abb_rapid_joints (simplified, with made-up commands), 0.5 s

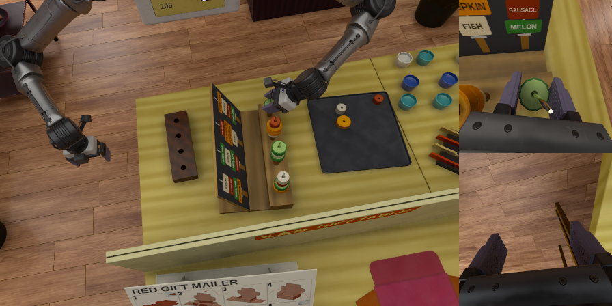R joints 5 61 -24 112 56 -86 31, 377 -413 88, 0 0 -100, 0 100 0, 94. L joints 21 64 -51 124 93 -63 111, 301 210 134, -23 -63 -74, -94 34 0, 41. Torso joints 432. Base. Camera 877 36 1047, -41 1 -91, 15 99 -5
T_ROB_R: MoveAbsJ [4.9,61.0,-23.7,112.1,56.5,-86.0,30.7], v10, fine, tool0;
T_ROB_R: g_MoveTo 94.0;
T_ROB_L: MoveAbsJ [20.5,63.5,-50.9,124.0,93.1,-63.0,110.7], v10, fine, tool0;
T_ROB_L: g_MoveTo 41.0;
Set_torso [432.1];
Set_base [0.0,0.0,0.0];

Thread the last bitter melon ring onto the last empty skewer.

T_ROB_R: MoveAbsJ [4.8,61.1,-23.6,112.2,56.6,-86.0,30.7], v10, fine, tool0;
T_ROB_L: MoveAbsJ [19.2,62.2,-52.0,121.4,91.7,-62.0,108.6], v50, fine, tool0;
T_ROB_L: g_MoveTo 56.0;
Set_base [0.2,0.0,0.0];
